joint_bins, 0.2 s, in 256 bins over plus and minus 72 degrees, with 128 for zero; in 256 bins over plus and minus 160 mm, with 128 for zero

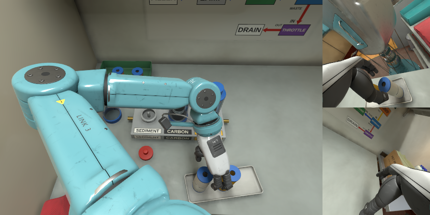R joints 95 37 -89 124 54 -89 87, 460 -105 258, 0 0 -100, 100 0 0, 96, tips 15 -12 123, 21 106 124, 4 106 125. L joints 76 78 -89 129 112 -67 -78, 260 247 160, 0 0 -100, 50 87 0, 62, tips 15 -9 124, 21 -85 125, 4 -86 125. Torso joints 349. Base. Camera 71 256 671, 48 32 -82, 53 -85 -2

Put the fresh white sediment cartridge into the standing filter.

128 128 128 128 128 128 128 255 128 128 128 128 128 128 128 128 128 126 127 127 126 126 130 127 154 128 125 128 128 131 128 128 131 128 128 128 128 128
